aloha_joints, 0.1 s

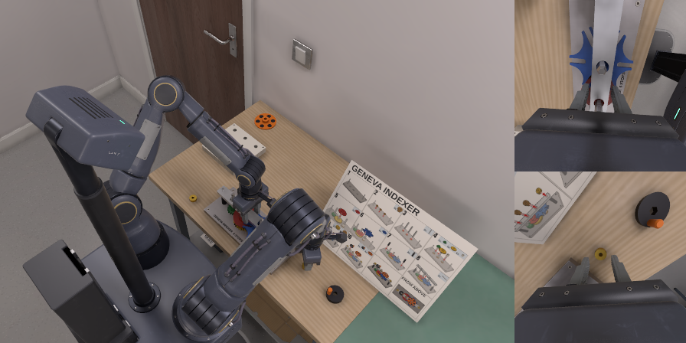R joints -7 35 -12 115 -25 32 58, 411 -223 50, 0 0 -100, -64 -77 0, 41. L joints -10 47 30 108 -49 54 -18, 380 -2 93, -1 -1 -100, -100 -1 1, 42. Torso joints 519. Base. Camera -132 -559 1292, 43 44 -79, 72 -69 0
[-0.168, 0.823, 0.523, 1.891, -0.850, 0.934, -0.310, 0.38, -0.121, 0.607, -0.215, 2.008, -0.439, 0.562, 1.011, 0.37, 0.519, 0.000, 0.000, 0.000]

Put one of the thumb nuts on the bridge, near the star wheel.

[-0.164, 0.786, 0.547, 1.882, -0.813, 0.973, -0.331, 0.38, -0.112, 0.651, -0.225, 2.007, -0.447, 0.516, 1.016, 0.37, 0.519, 0.000, 0.000, 0.000]
